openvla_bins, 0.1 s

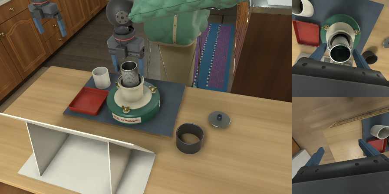R -411 -287 987, 6 73 68, 94 19 -29, 110. L -58 -96 796, 6 73 68, 94 19 -29, 83. Camera 663, -6 -73 -68

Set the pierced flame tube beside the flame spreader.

128 128 128 128 128 128 255 128 128 128 128 128 128 100
